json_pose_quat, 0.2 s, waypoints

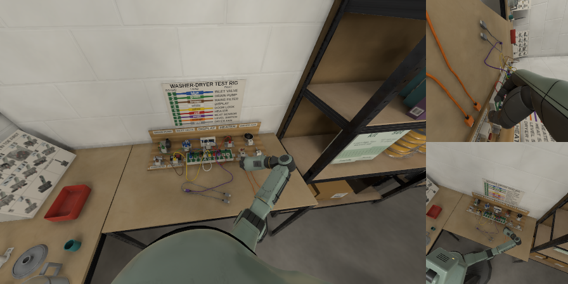R 555 -374 892, 72 -7 -69, 12 99 2, 12, tips 19 34 149, 21 79 150, 8 52 89, -13 49 79. Base. Head -17 46. Camera 107 -23 1627, 67 -20 -72, -29 -96 0
{"arm": {"position": [0.555, -0.374, 0.892], "rotation": [0.391, 0.057, 0.918, -0.015], "gripper": 0.012, "thumb": [0.019, 0.034, 0.149], "index": [0.021, 0.079, 0.150], "middle": [0.008, 0.052, 0.089], "ring": [-0.013, 0.049, 0.079]}, "base": [0.000, 0.000, 0.000], "head": [-0.296, 0.800]}

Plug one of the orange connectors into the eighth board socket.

{"arm": {"position": [0.554, -0.373, 0.879], "rotation": [0.392, 0.057, 0.918, -0.014], "gripper": 0.014, "thumb": [0.020, 0.033, 0.149], "index": [0.021, 0.080, 0.150], "middle": [0.008, 0.052, 0.090]}}
